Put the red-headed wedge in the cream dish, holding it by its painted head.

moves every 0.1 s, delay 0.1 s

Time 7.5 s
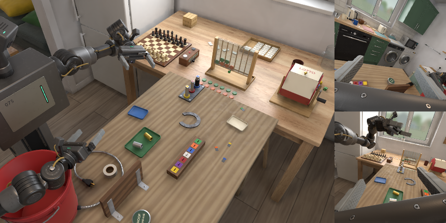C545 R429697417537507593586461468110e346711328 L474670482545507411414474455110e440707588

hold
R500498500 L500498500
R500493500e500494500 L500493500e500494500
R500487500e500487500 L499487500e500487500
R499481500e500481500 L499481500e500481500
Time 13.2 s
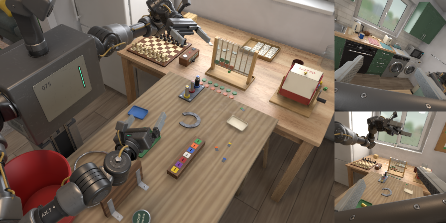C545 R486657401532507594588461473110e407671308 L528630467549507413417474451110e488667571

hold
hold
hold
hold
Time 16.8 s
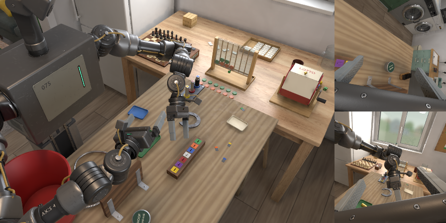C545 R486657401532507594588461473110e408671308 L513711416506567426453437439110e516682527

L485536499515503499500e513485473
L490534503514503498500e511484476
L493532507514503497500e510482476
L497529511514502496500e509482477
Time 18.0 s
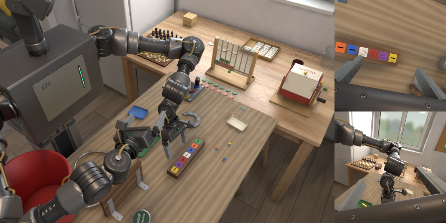C545 R486657401532507594588461473110e408671308 L513743429519594472441488420110e527663501

L510505513506500496500e501489492
L509503510505500496500e501492493
L507502507504500497500e501494494
L504501505502500498500e500496497
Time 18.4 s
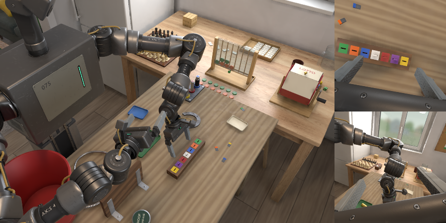C545 R486657401532507594588461473110e408671308 L517745434524595480441498419110e528658498

L502501503501500499500
hold
hold
hold
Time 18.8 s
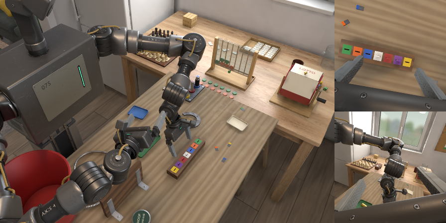C545 R486657401532507594588461473110e408671308 L518746435526595481441500419110e528657497

L501505500500500500460
L502511499500500500460
L503514499500500500460
L503514499500500500460
L502514499500500500460
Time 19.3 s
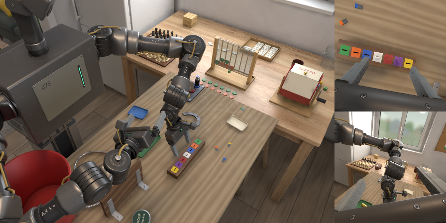C545 R486657401532507594588461473110e408671308 L519749434526595481441500419079e528660497

L502514499500499500462
L502514499
L502514499
L501514500
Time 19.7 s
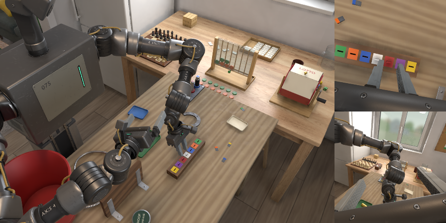C545 R486657401532507594588461473110e408671308 L520755434526595482442500419026e527664497

L502514499
L501514499
L501514500
L500513500
